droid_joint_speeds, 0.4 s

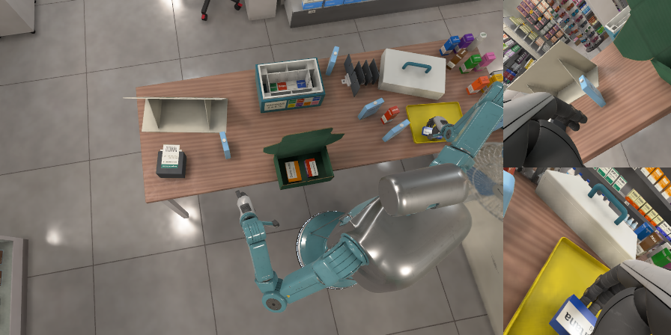R joints -28 120 -57 119 150 45 3, 209 -590 822, -1 0 -100, 68 -73 0, 37, tips 15 19 124, 22 71 126, 4 70 126. L joints 6 47 21 131 58 -88 6, 418 360 981, 8 -3 -100, -96 26 -8, 96, tips 15 12 123, 21 -106 124, 4 -106 125. Torso joints 302. Base. Camera 221 487 2278, 23 -18 -96, -60 -80 0

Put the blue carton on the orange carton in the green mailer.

[0.25, 0.37, -0.29, 0.22, -0.19, -0.09, 0.26, 0.77, 0.000, 0.000, 0.000, 0.000, 0.000, 0.000, 0.000, 0.000, 0.000, 0.00, 0.00, 0.00, 0.00, 0.00, 0.00, 0.00, 0.00, 0.000, 0.000, 0.000, 0.000, 0.000, 0.000, 0.000, 0.000, 0.000, 0.000, 0.000, 0.000, 0.000]
